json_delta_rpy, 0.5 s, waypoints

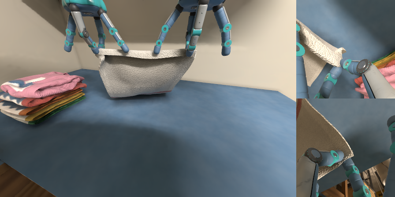R 427 -62 227, -5 0 -100, -100 6 5, 0, tips 0 -13 121, 76 0 121, 0 0 123, -76 0 122. L 441 177 224, -5 0 -100, -100 7 5, 0, tips 0 -2 121, 84 0 118, 0 -15 121, -84 0 118. Base. Head 6 31. Camera 166 9 252, 85 9 -52, 10 -99 0

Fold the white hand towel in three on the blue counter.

{"right": {"position": {"x": -18.6, "y": -9.0, "z": 15.6}, "rotation": {"roll": -0.1, "pitch": 1.0, "yaw": 0.9}, "thumb": {"thumb_x": 0.0, "thumb_y": 22.1, "thumb_z": -15.5}, "index": {"index_x": 0.4, "index_y": 0.0, "index_z": -0.4}, "middle": {"middle_x": 0.0, "middle_y": -34.9, "middle_z": -34.9}, "ring": {"ring_x": 0.3, "ring_y": 0.0, "ring_z": -0.1}}, "left": {"position": {"x": -22.3, "y": -7.8, "z": 16.1}, "rotation": {"roll": 0.4, "pitch": 1.0, "yaw": 1.0}, "thumb": {"thumb_x": 0.0, "thumb_y": -21.5, "thumb_z": -18.7}, "index": {"index_x": -0.3, "index_y": 0.0, "index_z": 0.5}, "middle": {"middle_x": 0.0, "middle_y": 33.1, "middle_z": -25.2}, "ring": {"ring_x": 0.2, "ring_y": 0.0, "ring_z": 0.4}}}
